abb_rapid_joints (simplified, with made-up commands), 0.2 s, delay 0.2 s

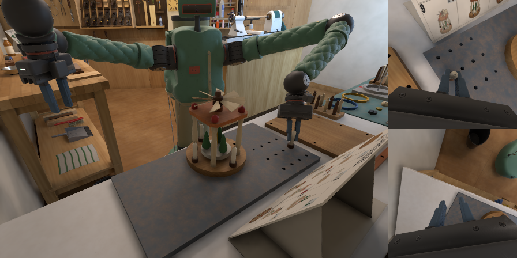R joints 121 59 -107 81 -76 102 -37, 817 -549 1069, 0 0 -100, -85 53 0, 31. L joints 118 46 -124 113 75 -45 50, 825 173 859, 52 -23 -82, -41 -91 0, 13. Torso joints 471. Camera 1395 -320 1287, -85 18 -50, 22 98 -2
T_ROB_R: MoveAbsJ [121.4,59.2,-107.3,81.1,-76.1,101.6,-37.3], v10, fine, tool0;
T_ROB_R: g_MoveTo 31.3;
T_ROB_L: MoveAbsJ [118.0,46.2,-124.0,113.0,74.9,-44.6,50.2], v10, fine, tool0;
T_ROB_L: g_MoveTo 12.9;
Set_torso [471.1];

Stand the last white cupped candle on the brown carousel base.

T_ROB_L: MoveAbsJ [119.5,45.8,-122.3,112.9,78.6,-46.1,47.2], v150, fine, tool0;
T_ROB_L: g_MoveTo 0.0;
